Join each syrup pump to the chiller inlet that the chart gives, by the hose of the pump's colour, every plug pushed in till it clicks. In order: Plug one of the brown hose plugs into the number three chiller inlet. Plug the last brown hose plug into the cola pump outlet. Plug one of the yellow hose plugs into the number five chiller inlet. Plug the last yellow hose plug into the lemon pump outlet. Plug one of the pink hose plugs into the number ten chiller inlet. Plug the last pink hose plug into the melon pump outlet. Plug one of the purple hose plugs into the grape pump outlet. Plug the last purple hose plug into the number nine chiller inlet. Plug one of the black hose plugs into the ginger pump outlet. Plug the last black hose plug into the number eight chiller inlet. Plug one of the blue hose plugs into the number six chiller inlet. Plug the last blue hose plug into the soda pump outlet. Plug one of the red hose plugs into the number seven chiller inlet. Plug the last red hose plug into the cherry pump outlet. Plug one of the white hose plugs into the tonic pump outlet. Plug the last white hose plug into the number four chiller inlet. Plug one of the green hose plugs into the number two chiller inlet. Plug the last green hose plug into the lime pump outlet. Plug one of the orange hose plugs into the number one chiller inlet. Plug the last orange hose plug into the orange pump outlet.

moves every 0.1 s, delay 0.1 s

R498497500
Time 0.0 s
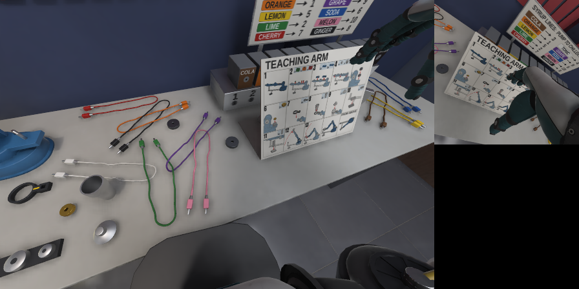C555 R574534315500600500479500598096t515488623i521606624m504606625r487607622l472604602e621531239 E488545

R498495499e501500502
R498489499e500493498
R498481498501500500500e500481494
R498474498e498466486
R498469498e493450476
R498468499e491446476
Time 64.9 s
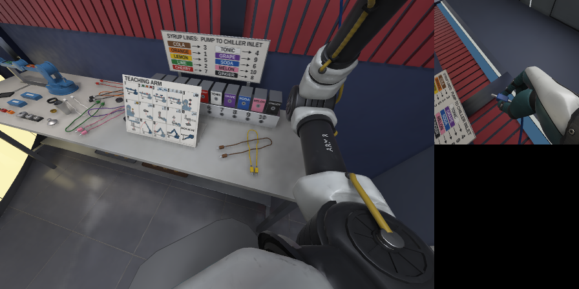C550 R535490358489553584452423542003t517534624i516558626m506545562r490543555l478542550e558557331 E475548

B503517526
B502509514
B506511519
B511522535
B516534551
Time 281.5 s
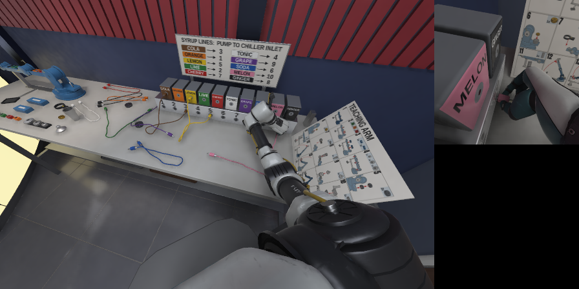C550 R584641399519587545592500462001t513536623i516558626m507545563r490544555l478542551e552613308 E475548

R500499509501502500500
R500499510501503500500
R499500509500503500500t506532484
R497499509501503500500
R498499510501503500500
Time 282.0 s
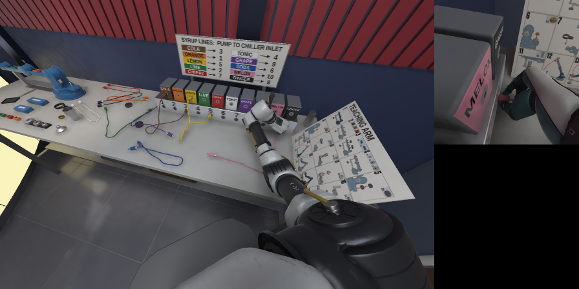C550 R585641400521587544590500457001t511536622i516559626m507545563r490544555l478542551e551611310 E475548

R498500510501503500500
R498500509501502500500
R498500509
hold
hold
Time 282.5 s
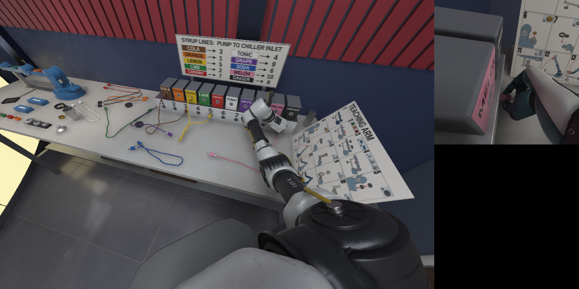C550 R585641401524587543588500452000t509538621i515560626m507545563r490544555l478542551e548609314 E475548

hold
R500500504501492501500t506515495i504479492
R501499501501485501500t501500500i500499500
R502499498501480500500t500498500i499502500
R502498496501481500500t500496500i499503500
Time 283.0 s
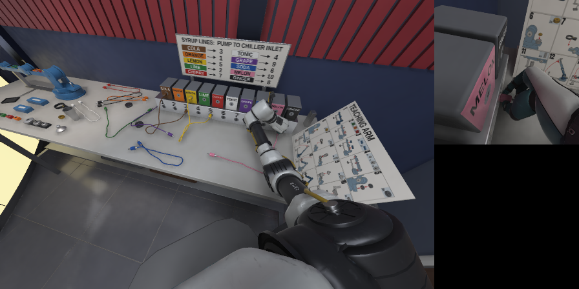C550 R585641400517587546593501463002t508537622i516562626m507545563r490544555l478542551e552611310 E475548

R501498496500488500500t502491501i500507499m500500502r500499502l500499501
R499496496t505489502i500507499m500500504r500496504l501497503
R497491495t506491502i500504499m500499504r500498504l500499504
R497484492t504497502m499499508r500499507l500499503
R498476488t502500501i500499500l501499505
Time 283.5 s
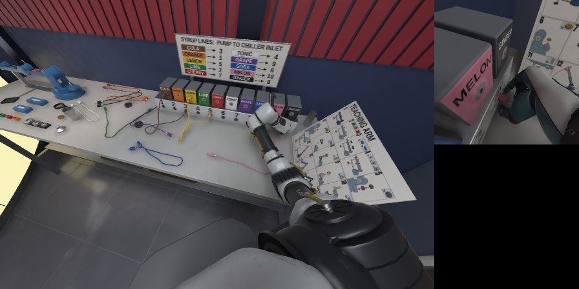C550 R584639398511587548597500477017t514524624i515569625m507544567r490541560l478540554e558615302 E475548

R495471485500498500500m500500502r500500504l501499504
R483470480498489499500m500500502r500500502l501500503
R467474477495479498500m500500502r500500502
R454483476495472500500l500500501
R446491477495469502500
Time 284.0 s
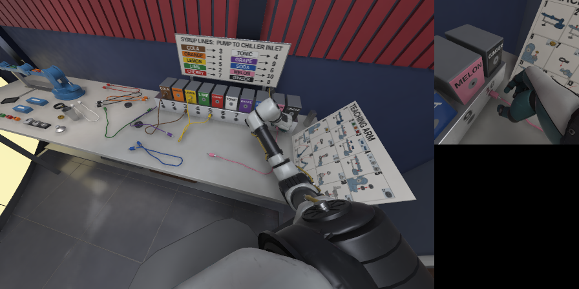C550 R575627390504589546600498495016t515525624i515569625m506543573r490541566l479539559e564616297 E475548

R443497478496469504500
R443498479497469505500
R449498481499472505500
R459497484500477504500
R474498490500486503500
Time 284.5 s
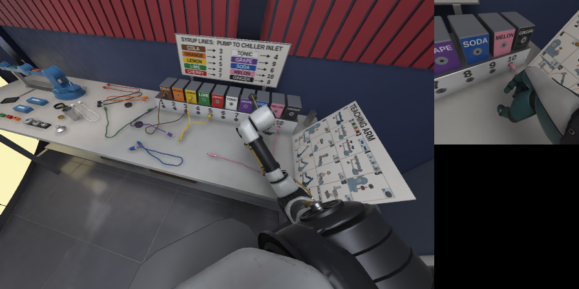C550 R550626380479590538591505541016t515525624i515569625m506543574r490541566l479539559e563623287 E475548

hold
R498499499
hold
hold
B502503498
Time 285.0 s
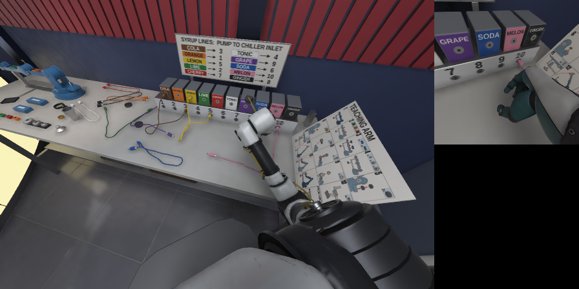C550 R544625378472590535585507552016t515525624i515569625m506543574r490541566l479539559e562624285 E475548

B508512491
B518524481
B527536472
B533544467
B536547464
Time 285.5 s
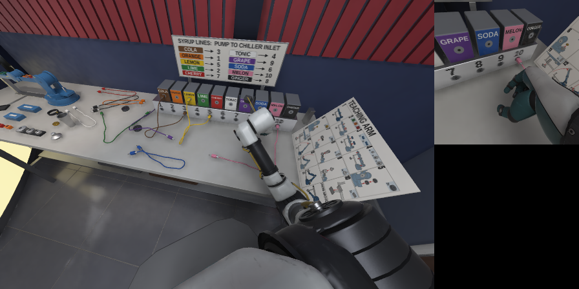C550 R542625378472589535585507552016t515525624i515569625m506543574r490541566l479539559e561625286 E475548

B535546464
B532542467
B525533474
B516522483
hold
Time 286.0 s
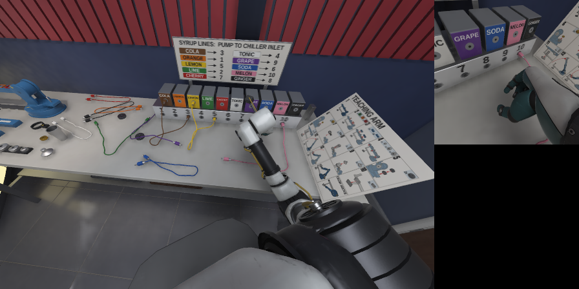C550 R545625378472590535586507551016t515525624i515569625m506543574r490541566l479539559e566624285 E475548

hold
hold
hold
hold
hold
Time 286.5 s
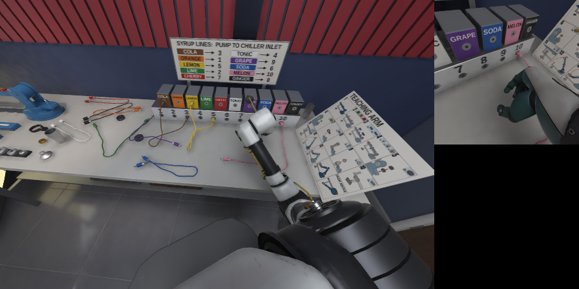C550 R544626378472589535585507552016t515525624i515569625m506543574r490541566l479539559e562624285 E475548

hold
hold
hold
R490499493502492501500
R479500487505483501500
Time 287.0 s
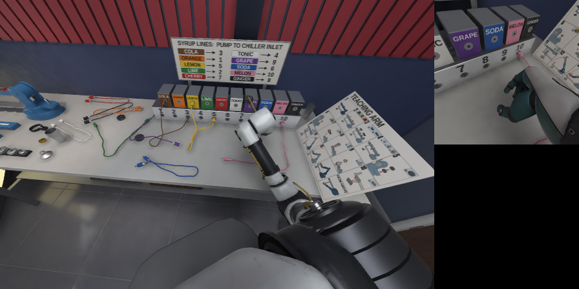C550 R544625378472589535585507551016t515525624i515569625m506543574r490541566l479539559e563624285 E475548

R467501478508473502500
R459502471510467503500
R454503463511463506500
R453506459511464508500
R458518456507467510500
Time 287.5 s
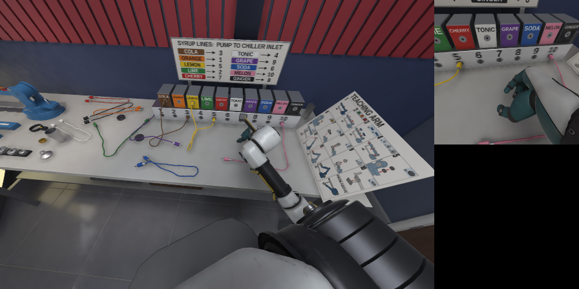C550 R525627365451583528549500587016t515525624i515569625m506543574r490541566l479539559e572626270 E475548

R466529458503472510500
R479531468500480509500
R489525481500488507500
R495515492
hold
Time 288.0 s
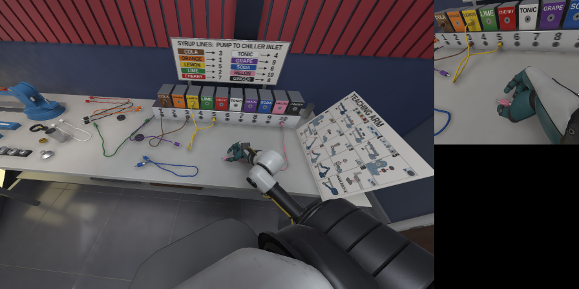C550 R512639349433573510515499599016t515525624i515569625m506543574r490541566l479539559e583621253 E475548

hold
hold
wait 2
R498500501
hold
hold
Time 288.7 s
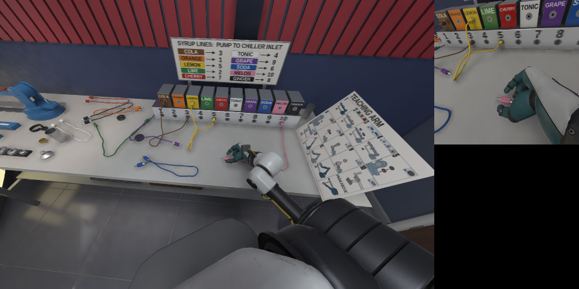C550 R512640349433573510514500599016t515525624i515569625m506543574r490541566l479539559e583622252 E475548

hold
R499505505500499500500
R500512509
R500516508
R499515503499500500500
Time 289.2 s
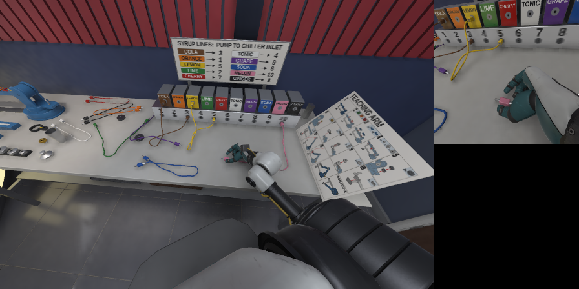C550 R512643351432573509513500599016t515525624i515569625m506543574r490541566l479539559e581622253 E475548

R498511500
R499507499
R499503499
hold
hold
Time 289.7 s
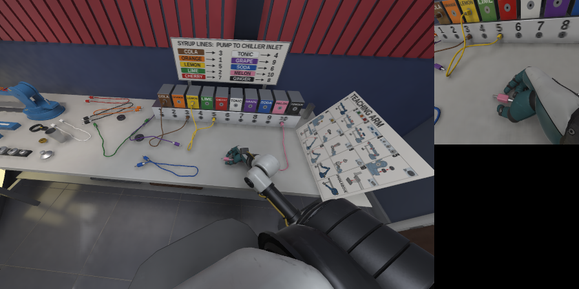C550 R512648351432573509513500599016t515525624i515569625m506543574r490541566l479539559e579624251 E475548

Rt500505500i500496500
hold
Rt500505500i500496500
Rt500505500i500496500
Rt499504500i500496500
Rt499505500i500495500
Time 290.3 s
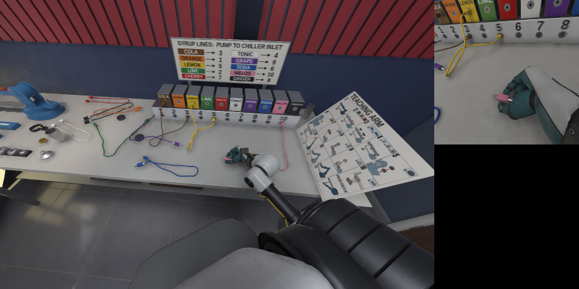C550 R512648351432573509513501599007t516532625i516563625m506543574r490541566l479539559e579624251 E475548

Rt499505500i500495500
Rt499502500i500499500
Rt500513495i502487495m500500499r500500499l500500499
Rt502525489i504476489m500500497r500500497l501500497
Rt502522491i504480491
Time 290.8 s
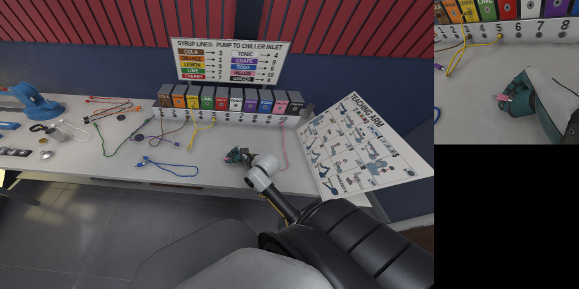C550 R512648351432573509513501599002t516535624i517560625m506543573r490541566l478539559e579624251 E475548

Rt501515494i497485494m500500497r500500497l501501497
Rt503516494i493485494m500500497r500500497
Rt504519493i500479492m500500497r500500497l500500498
Rt503518494i503481493m500500497r500500497l500500498
Rt503515495i503484494m500500497l500500498
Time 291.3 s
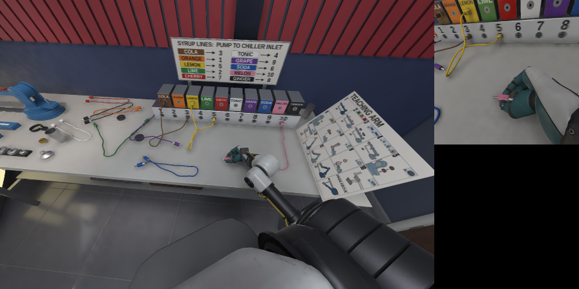C550 R512648351432573509513501599001t514536624i515560625m506544568r490541561l479539555e579624251 E475548

R499493501t502516494i503483493m500500497r500501497l500501498
R499481501500501500500t502515495i503484494m500500497l500501498
R504469508500505497500r500501498
R512463519499512493500m500501498l500501499
R522465529498518491500t502517494i502483494r499501499
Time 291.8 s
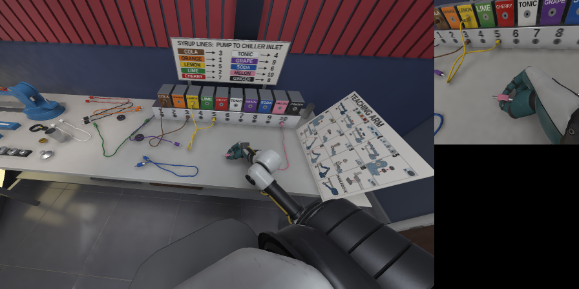C550 R514640354435575512518500598002t514536624i516560625m506544564r490542557l479541552e581622254 E475548

R530472534498521491500t503521492i503480492m500501499
R536481535499523491500t503524490i504477490r500501499
R540485535499525492500t504527488i505473488r500501499
R542487534500526494500t505529486i504470485
R543488533501526495500t506532484i503467482
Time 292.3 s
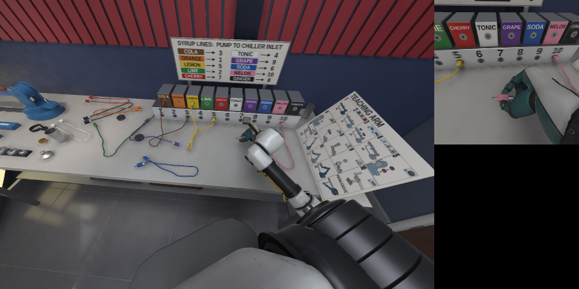C550 R529630369452583529549499587001t513537624i519560625m507545563r490543556l478541551e581621269 E475548

R543489531501526496500t507532484i505468483
R544488529502527497500t508532484
R544487528503527498500
R545487527504528499500
R546487527504528500500
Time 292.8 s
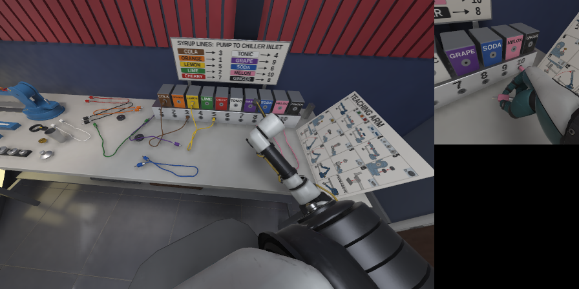C550 R555624386476584549585494553001t513537624i516560625m507545563r490543556l478541551e578618281 E475548

R546487526505529501500
R545487524506530502500
R544488523506531504500
R536491520506527505500
R522496515505521505500
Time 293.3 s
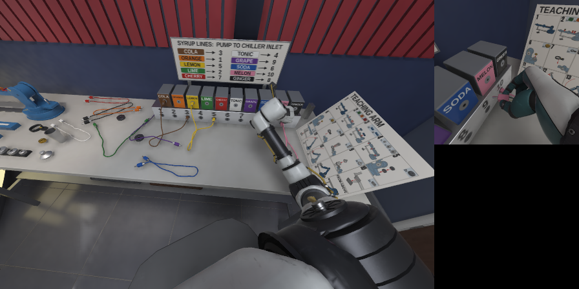C550 R579618399500578562600496505001t514537624i516560625m507545563r490543556l478541551e572614295 E475548

R509500508503513504500
Rt507529486i506471486
Rt506522491i504478491l500501499
Rt505515495i503485495m500501499r500501499
R500498499t503515495m500500499
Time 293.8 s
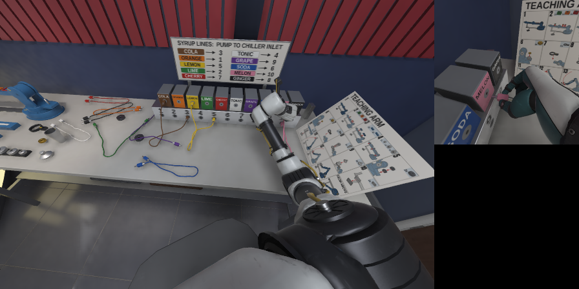C550 R583618403507576565599500490001t516537624i521560626m507545563r490543556l478542550e567613301 E475548

Ri497484494
Ri500484494m500500501
R500498498
R500497498
hold
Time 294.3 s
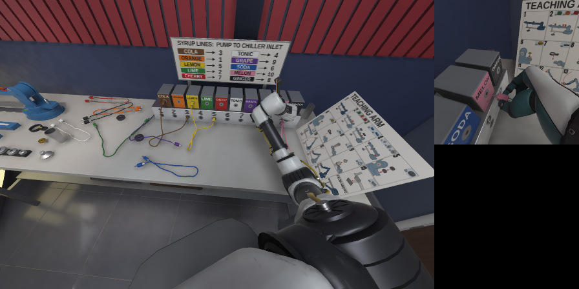C550 R583618403506576565599500490002t517536624i516560625m507545562r490544555l478542550e567612301 E475548

hold
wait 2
R500498499
R500497502499500500500
R501497505497499500500
R500497507t501516494r500499500l500499501
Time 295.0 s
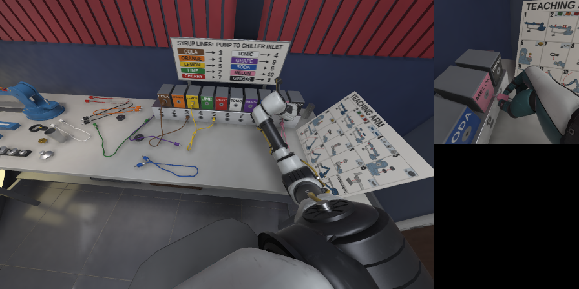C550 R583617403506577564599500490002t517536624i516560625m507545563r490544555l478542550e567612301 E475548

R500498507
R500498505
R500497504
R500498503
R500498503
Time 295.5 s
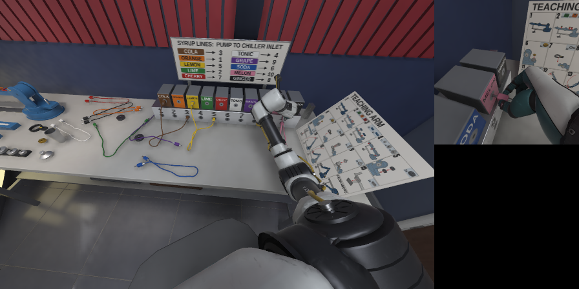C550 R584617407506578563600500491002t516536624i515560625m507545563r490543555l478541551e564611304 E475548

R500498503t500515495
R500497503
Rt502519493i504481493
Rt503522491i504478491
Rt504525489i504475489
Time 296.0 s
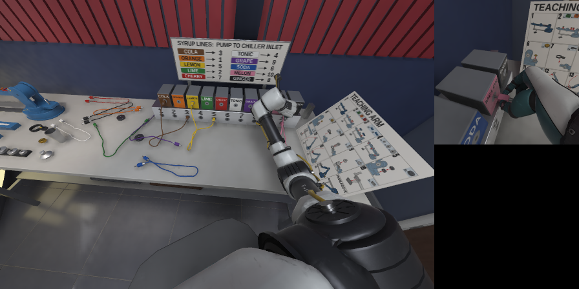C550 R584617408506578562600500490002t514536624i517560626m507545563r490543555l478541551e563610306 E475548

Rt504528487i504471486
Rt505531485i506469484
Rt505531484i505467483
R498499501500500500500t506533483i506466482
R497499502500502500500i507465481
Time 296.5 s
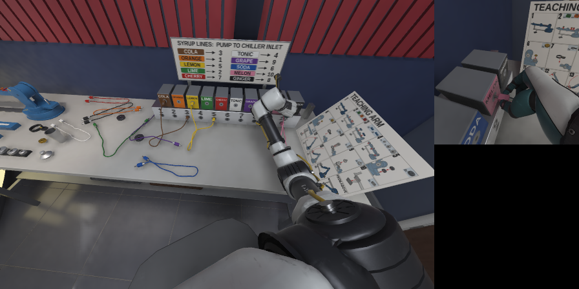C550 R584617408506578563600500490001t514537623i516560625m507545563r490543555l478541551e563610306 E475548

R495499504500504500500
R495499506500505500500t507533482
R495499507501505500500
R496499507501505500500
R496499507501505500500
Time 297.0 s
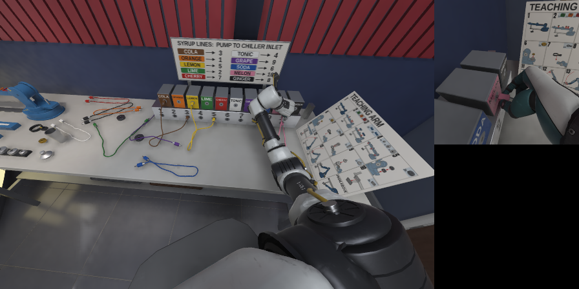C550 R583617410511578562598500483000t514538623i515561625m507545563r490543555l478541551e558609309 E475548

R496499507500504500500
R496500507500503500500
hold
R497500507
Rt508531484
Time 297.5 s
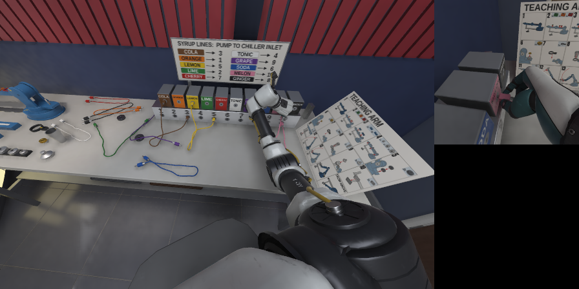C550 R583617411515578560597499476000t513539623i515562626m507546563r490543555l478541551e553608313 E475548

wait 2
R497500507501500501500
R497501508501502501500
R496501510501503500500
R496501511501503500500t507532484
R495501510501502500500
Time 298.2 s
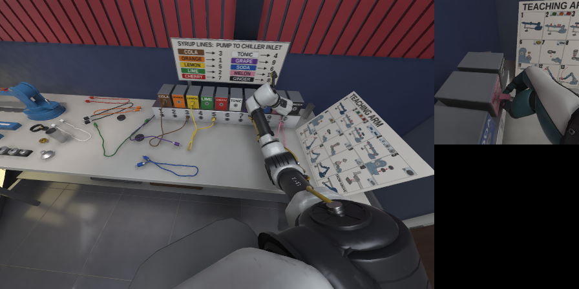C550 R583617412517578560596500473000t512539623i515562626m507546563r490543555l478541551e551606315 E475548

R495501509501502501500
R495501509500502501500
R495501510
R496501509501500500500
hold
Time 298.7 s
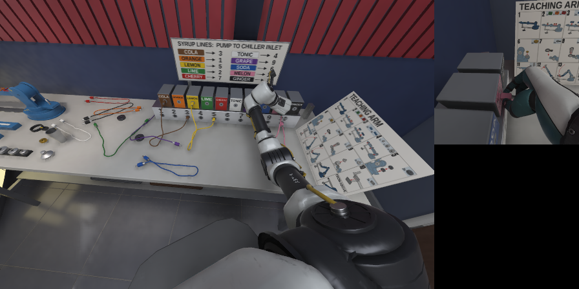C550 R583617414520578559595500468000t509543621i515565626m507546563r490543555l478541551e548604318 E475548

hold
R500500504500492501500t508521490i506469487
R503500501500486501500t503507497i502489497
R506499499501483500500t500499500i500501500
R506498497501483500500t500498500i500504500
